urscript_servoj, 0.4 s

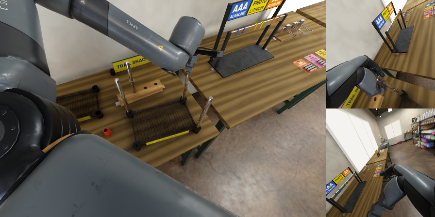R joints -9 41 47 131 -115 76 -114, 466 -345 411, 59 61 -53, 72 -70 0, 96, tips 17 -13 122, 29 106 123, 6 107 125, -18 107 121. L joints 103 73 -112 132 50 -64 108, 548 150 239, 2 -1 -100, -97 -25 -2, 19, tips 16 -29 124, 25 -65 125, 6 -64 124, -13 -40 67. Torso joints 753. Base. Camera 110 32 643, 47 25 -85, 47 -88 0
servoj([-0.1585, 0.7181, 0.8215, 2.2940, -2.0021, 1.3223, -1.9888]) # right
rq_move(0) # right
set_thumb([0.017, -0.013, 0.122]) # right
set_index([0.029, 0.106, 0.123]) # right
set_middle([0.006, 0.107, 0.125]) # right
set_ring([-0.018, 0.107, 0.121]) # right
servoj([1.7901, 1.2804, -1.9630, 2.2962, 0.8643, -1.1185, 1.8836]) # left
rq_move(204) # left
set_thumb([0.016, -0.029, 0.124]) # left
set_index([0.025, -0.065, 0.125]) # left
set_middle([0.006, -0.064, 0.124]) # left
set_ring([-0.013, -0.040, 0.067]) # left
set_torso([0.753])
set_base([0.000, 0.000, 0.0000])

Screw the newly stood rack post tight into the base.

servoj([-0.1572, 0.7190, 0.8212, 2.2932, -2.0016, 1.3230, -1.9882]) # right
servoj([1.8025, 0.9662, -1.8325, 2.0658, 1.3400, -1.6161, 2.5823]) # left
rq_move(231) # left
set_thumb([0.016, -0.035, 0.123]) # left
set_index([0.025, -0.060, 0.125]) # left
set_middle([0.006, -0.060, 0.124]) # left
set_base([0.000, 0.000, -0.0002])
